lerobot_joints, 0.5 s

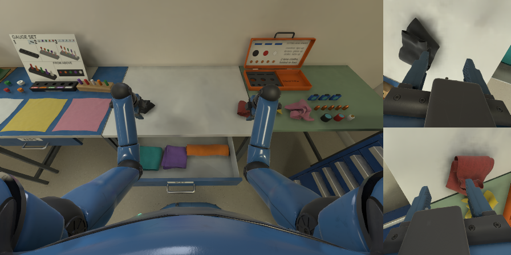R joints 12 25 102 3 -107 -100, 611 -315 886, 34 -1 -94, 94 0 34, 64. L joints 8 26 100 4 -107 -97, 621 279 886, 34 -1 -94, -94 0 -34, 64. Torso joints 585. Base. Head 0 56. Camera 101 0 1499, 56 0 -83, 0 -100 0
{"right_j1.pos": 12.0, "right_j2.pos": 25.1, "right_j3.pos": 101.6, "right_j4.pos": 3.5, "right_j5.pos": -106.9, "right_j6.pos": -100.3, "right_grip.pos": 68, "left_j1.pos": 8.1, "left_j2.pos": 25.9, "left_j3.pos": 100.3, "left_j4.pos": 3.7, "left_j5.pos": -106.7, "left_j6.pos": -96.7, "left_grip.pos": 68, "t1.pos": 584.9, "forward.pos": 0.0, "left.pos": 0.0, "turn_left.pos": 0.0, "pan.pos": -0.1, "tilt.pos": 56.1}

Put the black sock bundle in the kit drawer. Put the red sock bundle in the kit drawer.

{"right_j1.pos": 13.3, "right_j2.pos": 30.9, "right_j3.pos": 92.2, "right_j4.pos": 4.1, "right_j5.pos": -105.1, "right_j6.pos": -101.4, "right_grip.pos": 68, "left_j1.pos": 10.5, "left_j2.pos": 32.6, "left_j3.pos": 89.2, "left_j4.pos": 3.5, "left_j5.pos": -103.9, "left_j6.pos": -99.6, "left_grip.pos": 68, "t1.pos": 584.9, "forward.pos": 0.0, "left.pos": 0.1, "turn_left.pos": 0.0, "pan.pos": -0.2, "tilt.pos": 56.0}
